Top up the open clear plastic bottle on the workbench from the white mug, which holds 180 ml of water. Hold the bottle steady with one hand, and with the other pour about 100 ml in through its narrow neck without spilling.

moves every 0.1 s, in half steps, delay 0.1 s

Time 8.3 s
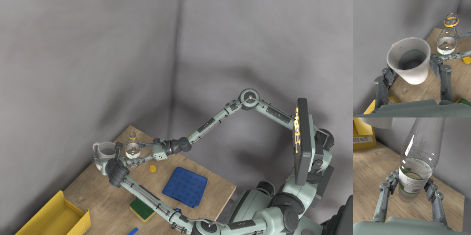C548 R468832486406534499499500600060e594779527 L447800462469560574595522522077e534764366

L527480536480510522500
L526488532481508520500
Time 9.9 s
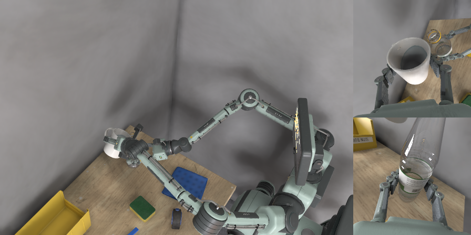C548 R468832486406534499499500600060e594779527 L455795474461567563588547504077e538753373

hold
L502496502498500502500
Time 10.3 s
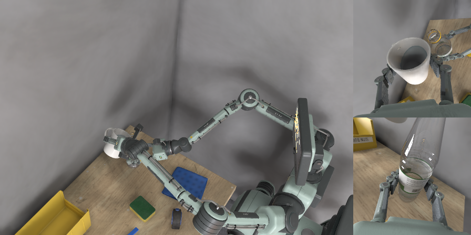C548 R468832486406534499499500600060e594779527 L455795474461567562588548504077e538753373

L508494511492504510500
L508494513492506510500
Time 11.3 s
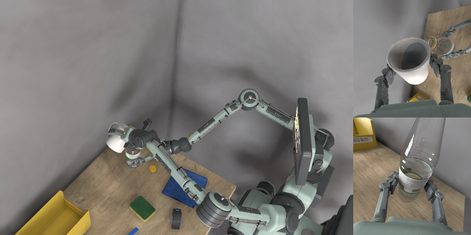C548 R468832486406534499499500600060e594779527 L458792478453569554578561490077e540747378

L498496498492504512500
L498496498495504507500
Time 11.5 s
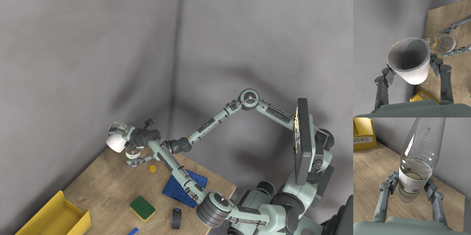C548 R468832486406534499499500600060e594780527 L458792478449569552575565487077e540748378

L495498497497502505500
L496498499496502503500
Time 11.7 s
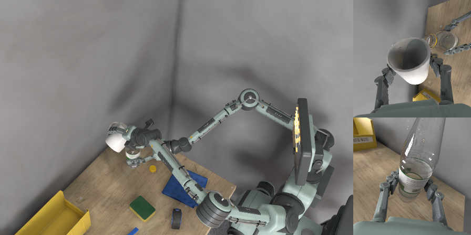C548 R468832486406534499499500600060e594780527 L458792478448568551573567484077e540748378

L498496500498502502500
L500496500498502502500
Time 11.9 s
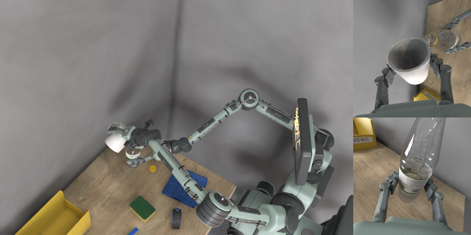C548 R468832486406534499499500600060e594780527 L457792478448569551572567483077e540748378

L500496498498502502500
L500496500498502502500
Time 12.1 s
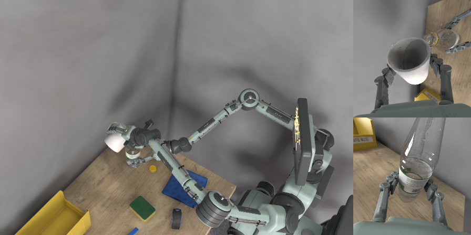C548 R468832486406534499499500600060e594780527 L457792478448568551571568482077e540748378

L500496500498502502500
L500496500499504504500
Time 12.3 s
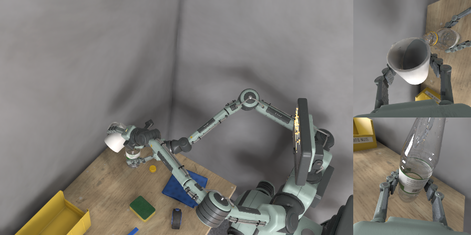C548 R468832486406534499499500600060e594780527 L457792478448568551571568481077e540748378

L500496500
L500496500498502502500
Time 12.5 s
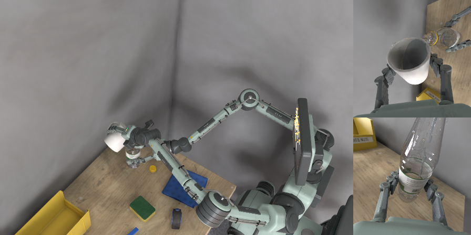C548 R468832486406534499499500600060e594780527 L457792478447568551569569480077e540748378

L500494502498502502500
L500494502498502502500
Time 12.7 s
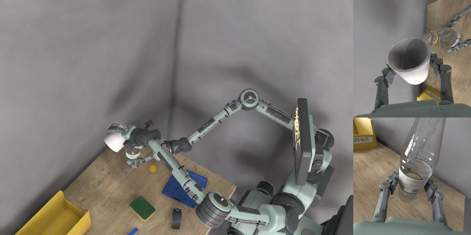C548 R468832486406534499499500600060e594780527 L457791478447568551569570479077e540748378

L500496500498502502500
L500496500498502502500
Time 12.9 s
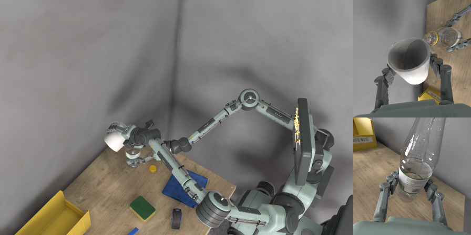C548 R468832486406534499499500600060e594780527 L457791478447568551568570478077e540748378

L500496500498502502500
L500496500498502502500
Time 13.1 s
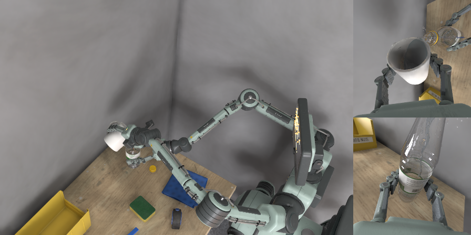C548 R468832486406534499499500600060e594780527 L457791478447568551567570477077e540748378

L500496500499502504500
hold
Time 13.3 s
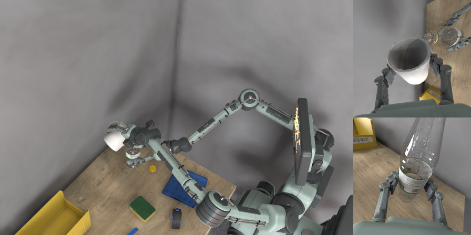C548 R468832486406534499499500600060e594780527 L457791478447568551567571476077e540748379

L500496500498500502500
L500496500496502503500
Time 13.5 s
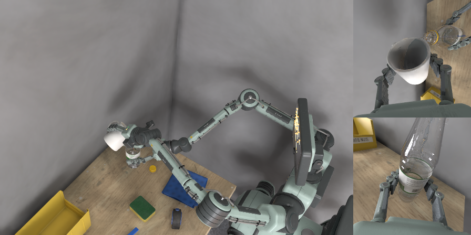C548 R468832486406534499499500600060e594780527 L457791479446567551565572475077e540748378

hold
L502496500498502502500e495506497
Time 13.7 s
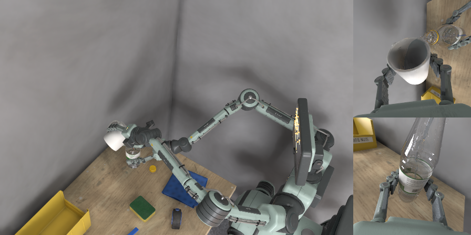C548 R468832486406534499499500600060e594780527 L456791479446567551565572475077e540748379

Le493510495
L500496500498500502500
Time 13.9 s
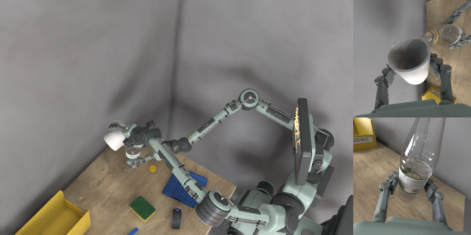C548 R468832486406534499499500600060e594780527 L457790479446567551564572473077e539748378

L500496502499502504500e495508497
L500496502
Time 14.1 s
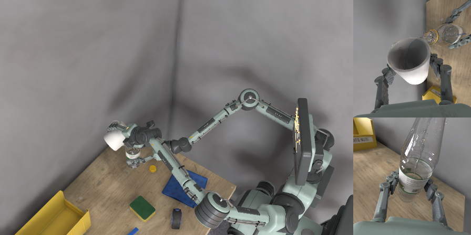C548 R468832486406534499499500600060e594779527 L456790479445567550564572473077e539749378

L500498500498500502500
L500496500498500502500
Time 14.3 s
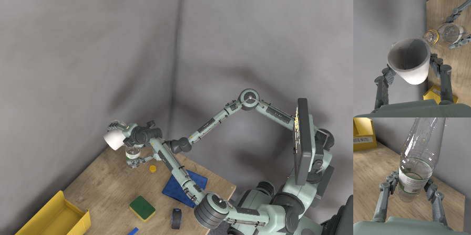C548 R468832486406534499499500600060e594779527 L456790479445567550562573472077e538750378

L502496500498502502500
L502496500498502502500
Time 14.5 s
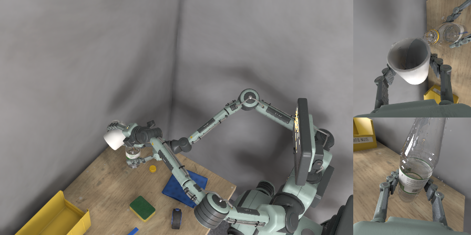C548 R468832486406534499499500600060e594780527 L456790479444566550562573471077e539749378

L500496500499502504500
L500496500
